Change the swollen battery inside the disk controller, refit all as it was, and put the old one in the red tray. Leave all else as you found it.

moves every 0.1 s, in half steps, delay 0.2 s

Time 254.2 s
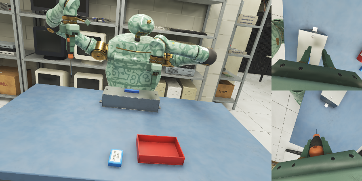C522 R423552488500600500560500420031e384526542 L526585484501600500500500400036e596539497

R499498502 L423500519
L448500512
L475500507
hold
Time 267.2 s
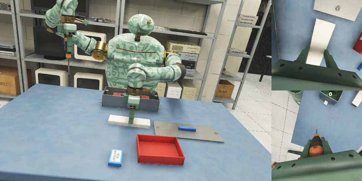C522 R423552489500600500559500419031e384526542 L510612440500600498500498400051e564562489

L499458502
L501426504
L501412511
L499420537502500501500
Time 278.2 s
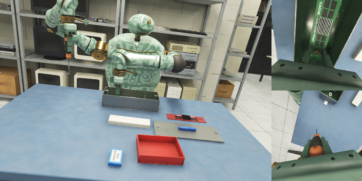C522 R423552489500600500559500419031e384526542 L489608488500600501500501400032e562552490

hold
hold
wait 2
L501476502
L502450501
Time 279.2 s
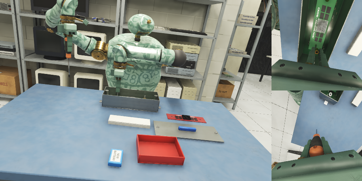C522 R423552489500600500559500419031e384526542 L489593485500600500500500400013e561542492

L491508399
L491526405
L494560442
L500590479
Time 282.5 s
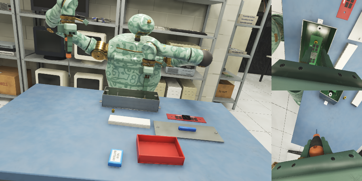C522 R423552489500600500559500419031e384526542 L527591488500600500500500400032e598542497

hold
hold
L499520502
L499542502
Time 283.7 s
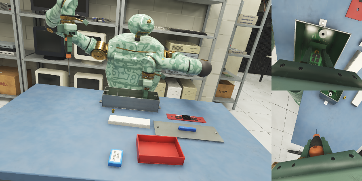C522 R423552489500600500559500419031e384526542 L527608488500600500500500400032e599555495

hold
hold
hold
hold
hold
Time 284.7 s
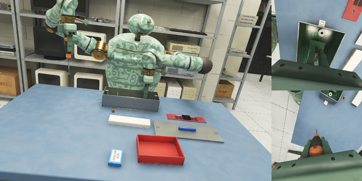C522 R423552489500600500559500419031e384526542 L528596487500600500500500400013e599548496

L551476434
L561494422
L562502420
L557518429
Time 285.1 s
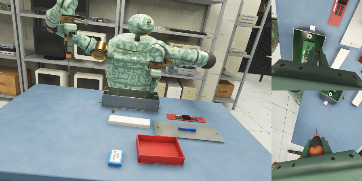C522 R423552488500600500559500419031e384526542 L537591475500600501500501400013e604546499

L548538439e515546500
L529568465
L510588488
L500582500
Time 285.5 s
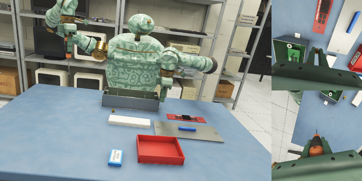C522 R423552488500600500559500419031e384526542 L547602462500600501500501400013e608555500

L499564502
L499546504
L499530502
L499514502
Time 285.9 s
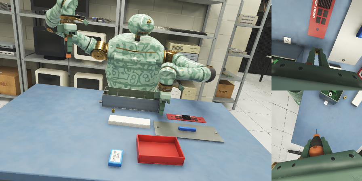C522 R423552489500600500559500419031e384526542 L547614462500600501500501400013e608565500

hold
hold
hold
L502500501500502500519
hold
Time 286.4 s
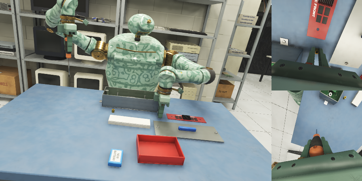C522 R423552489500600500559500419031e384526542 L547616462500600500500500400013e608566500

hold
hold
L499486502
L499466502500498500500
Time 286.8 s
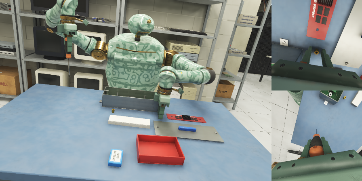C522 R423552489500600500559500419031e384526542 L547616462500600500499500400032e608566500

L499440502
L499416502
L487408509500500500518
L466416523
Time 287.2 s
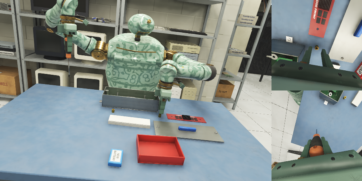C522 R423552489500600500559500419031e384526542 L547601462500600500500500400032e608558500

L445440538
L427472549
L416492556
L414498558e442490478
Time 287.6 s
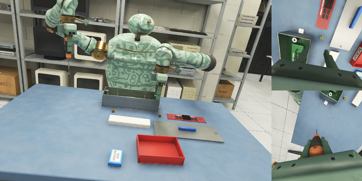C522 R423552489500600500559500419031e384526542 L535591470500600500500500400050e601546498

L414498558
L414500556
L427500549
L445500538
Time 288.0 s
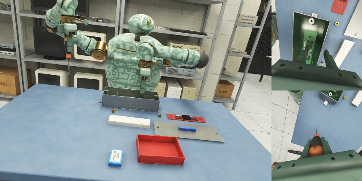C522 R423552488500600500559500419031e384526542 L516591482501600500500500400050e587543494

L466498523
hold
hold
hold
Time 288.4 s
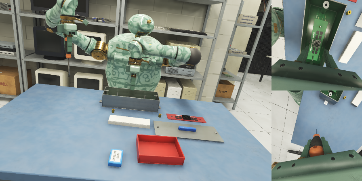C522 R423552489500600500559500419031e384526542 L508591488501600500500500400050e580541493

L499522502
L499544502
L500556500
L500556500
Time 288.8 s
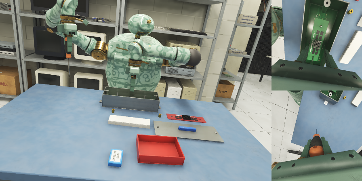C522 R423552489500600500559500419031e384526542 L508597488500600500500500400050e580544492

L499550502
L499540502
L502522501
hold
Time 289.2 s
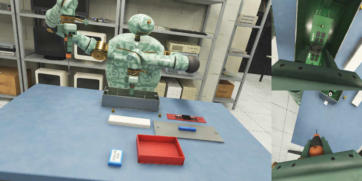C522 R423552489500600500559500419031e384526542 L508607488500600500500500400050e580552490

L499498502
L499498502499500502476
hold
hold
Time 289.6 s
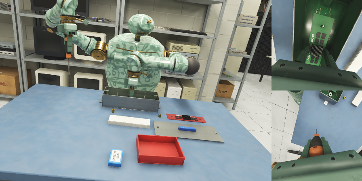C522 R423552489500600500559500419031e384526542 L508608488500600500500500400031e580553490

hold
hold
L500498500500500500493
L500498500500500500504
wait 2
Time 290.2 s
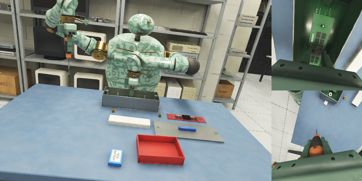C522 R423552489500600500559500419031e384526542 L508608487500600500500500400031e580553490

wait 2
L501476502
L502450501e501470504
L511426499e510456509
L527418500
L563444500
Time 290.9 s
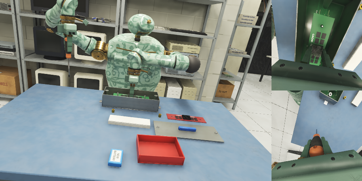C522 R423552489500600500559500419031e384526542 L508601487499600500500500400031e581547491

L592476499
L607494499
L609500499
L609500499
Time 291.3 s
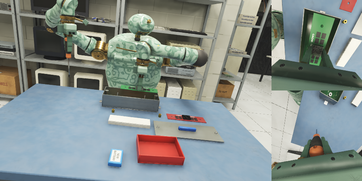C522 R423552488500600500559500419031e384526542 L523591487499600500500500400031e598543497

L609500499e589522550
L609500497
L607500497
L607500499
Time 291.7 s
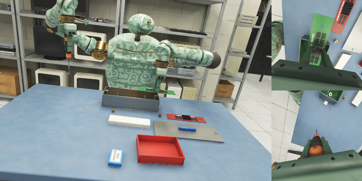C522 R423552489500600500559500419031e384526542 L547591486499600500500500400031e619547508

L609502499
L607510499
L597524498
L561556499
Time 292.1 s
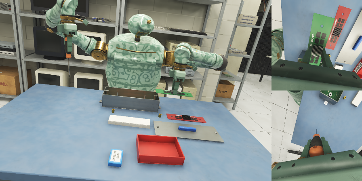C522 R423552489500600500559500419031e384526542 L571591486499600500500500400031e634552524

L525588499
L504590499
L499574502
L499552502
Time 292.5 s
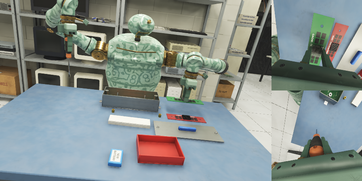C522 R423552489500600500559500419031e384526542 L582605485500600501500501400031e638561530

L499532502
L499514502
hold
hold
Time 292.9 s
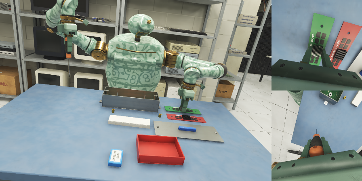C522 R423552488500600500559500419031e384526542 L582616485500600500500500400031e638564530

L502500501500502500519
hold
hold
L499498502
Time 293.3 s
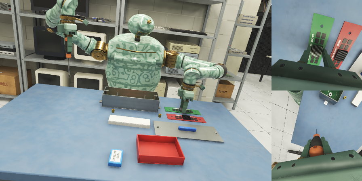C522 R423552489500600500559500419031e384526542 L582616485500600500499500400050e638564530

L499496502
L499480502
L500458500500498500500
L500432500
L496416501500500500496
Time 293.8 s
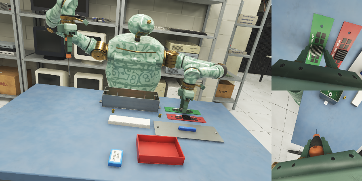C522 R423552489500600500559500419031e384526542 L582611485500600500500500400050e638562530

L480414502
L460424502
L432452503
L413480505
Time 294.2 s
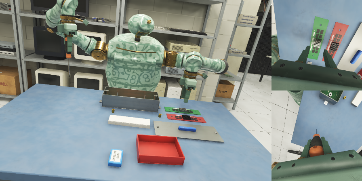C522 R423552489500600500559500419031e384526542 L579595485499600500500500400046e635553526

L405494505
L403498504
L403500504
L402500506
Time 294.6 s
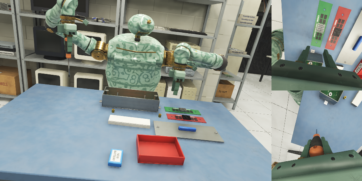C522 R423552489500600500559500419031e384526542 L557591486500600500500500400046e623548512

L402500506
L401500504
L401500504
L403500504e411492463
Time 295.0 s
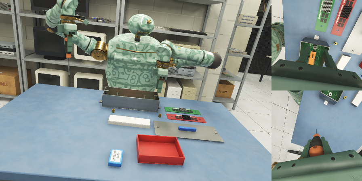C522 R423552489500600500559500419031e384526542 L538591487500600500500500400046e606544501

L405500505e409496469
L409500504e416500475
L428500503
L453500503
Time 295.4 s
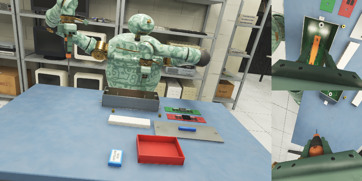C522 R423552489500600500559500419031e384526542 L517591488501600500500500400046e586542494

L477500501
L494500500500500500500
hold
hold
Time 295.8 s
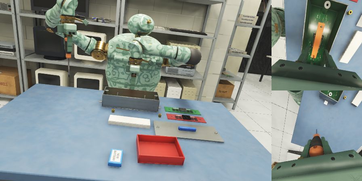C522 R423552489500600500559500419031e384526542 L508591488500600500500500400046e580541493

L502514501
L502532501
L502550501
L502558501
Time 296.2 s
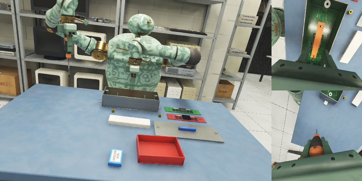C522 R423552489500600500559500419031e384526542 L508595488500600500500500400046e580544492

L501554502
L501546502
L499538502
L500528500
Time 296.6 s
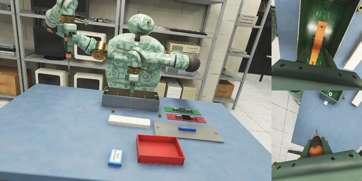C522 R423552489500600500559500419031e384526542 L508607488500600500500500400046e580552491

L500516500
hold
hold
L501498502499500502476
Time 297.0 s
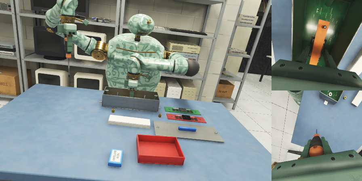C522 R423552489500600500559500419031e384526542 L508611488500600500500500400046e580555490

hold
hold
hold
hold
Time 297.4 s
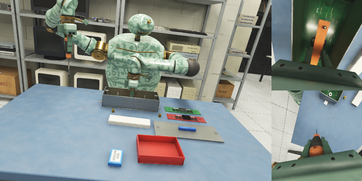C522 R423552489500600500559500419031e384526542 L508611488500600500500500400027e581555490

L500498500500500500494
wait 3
L499478502
L499454502e501476502
L502428501
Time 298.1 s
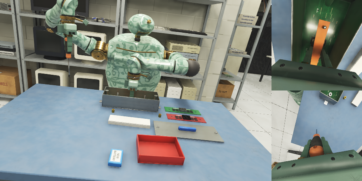C522 R423552489500600500559500419031e384526542 L508610488500600500500500400027e581554490

L504414493
L512432462
L521458431
L528482412
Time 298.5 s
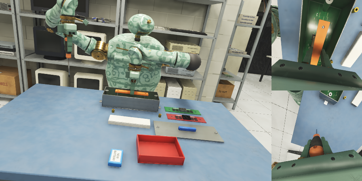C522 R423552489500600500559500419031e384526542 L509594487499600500500500400027e581544492

L530498407
L528518412
L522538425
L513568456
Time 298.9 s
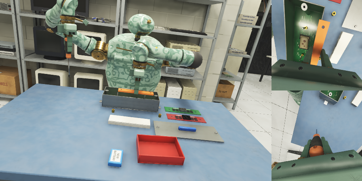C522 R423552489500600500559500419031e384526542 L515591467499600501500501400027e582547492

L504588487
L501584502e505566497
L501566504
L499546502
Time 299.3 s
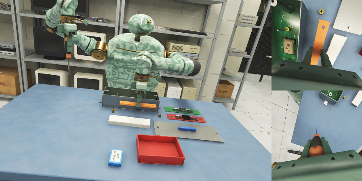C522 R423552488500600500559500419031e384526542 L517607459500600501500501400027e582560490

L499530502
L499514502
hold
hold
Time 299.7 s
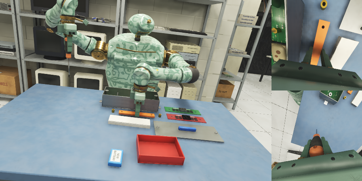C522 R423552488500600500559500419031e384526542 L517616459500600500500500400027e582565490

L499500502500500500519
hold
hold
hold
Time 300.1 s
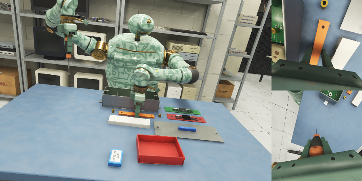C522 R423552489500600500559500419031e384526542 L517617459500600500500500400046e582565490

L502494501
L502478501
L500458500
L500434500
L499416504500500500516
